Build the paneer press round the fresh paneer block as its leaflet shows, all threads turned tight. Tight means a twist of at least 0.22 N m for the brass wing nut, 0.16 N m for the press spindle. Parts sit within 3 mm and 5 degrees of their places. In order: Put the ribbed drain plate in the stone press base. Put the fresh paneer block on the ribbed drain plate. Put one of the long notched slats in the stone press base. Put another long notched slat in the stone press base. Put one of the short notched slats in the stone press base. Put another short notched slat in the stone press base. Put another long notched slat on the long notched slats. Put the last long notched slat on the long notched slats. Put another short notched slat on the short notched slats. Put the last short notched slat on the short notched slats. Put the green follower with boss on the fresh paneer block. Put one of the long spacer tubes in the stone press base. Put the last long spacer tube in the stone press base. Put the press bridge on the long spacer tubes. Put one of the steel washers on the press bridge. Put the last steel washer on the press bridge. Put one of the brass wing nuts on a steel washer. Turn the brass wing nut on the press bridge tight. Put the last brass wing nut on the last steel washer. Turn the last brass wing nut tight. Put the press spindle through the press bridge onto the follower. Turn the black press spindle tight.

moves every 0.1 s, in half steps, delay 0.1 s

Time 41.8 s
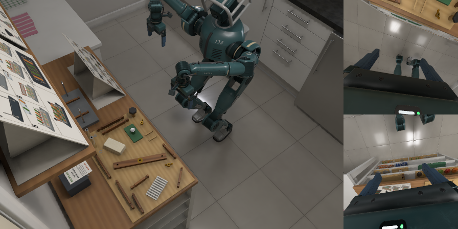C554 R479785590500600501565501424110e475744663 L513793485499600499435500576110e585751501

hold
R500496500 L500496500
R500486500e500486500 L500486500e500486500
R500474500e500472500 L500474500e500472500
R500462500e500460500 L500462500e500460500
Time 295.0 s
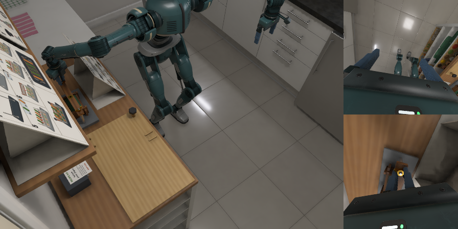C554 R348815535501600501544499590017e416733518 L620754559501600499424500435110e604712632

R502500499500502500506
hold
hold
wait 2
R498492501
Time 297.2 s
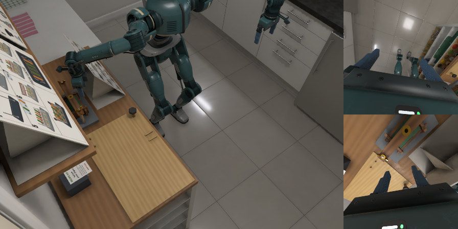C554 R393794499501600501487499599058e466719513 L620754559501600499424500435110e604712632

R605522467500470500500e580494521
R603540486500474500500
R601556499500474500500
R596570508499476498500
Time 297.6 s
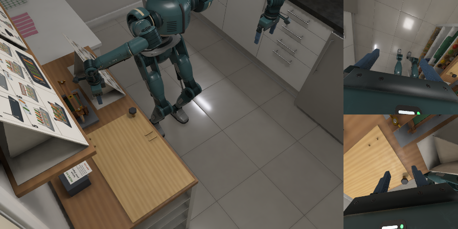C554 R414800493500600501466499594058e483719517 L620754559501600499424500435110e604712632

R592578514499478498500
R589582522500478500500
R587580526500478500500
R578572528502482499500
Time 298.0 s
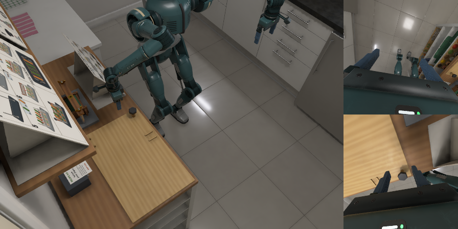C554 R433817497500600501451500587058e495724521 L620754559501600499424500435110e604712632

R567560527502484499500
R548544520500488500500
R530528514500492500500
R515512506
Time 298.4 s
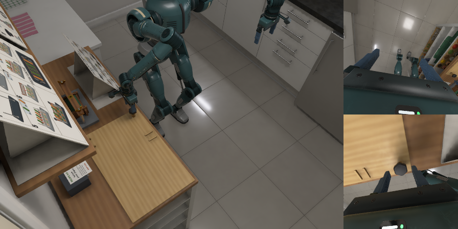C554 R446828502500600501442499582058e501727524 L620754559501600499424500435110e604712632

hold
R500500500
hold
hold
R500508497
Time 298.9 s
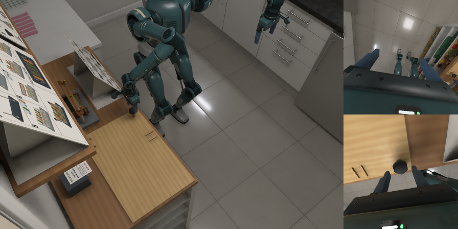C554 R447829502500600501441499581058e502727524 L620754559501600499424500435110e604712632

R500516497
R500528497
R500534500
R500528500
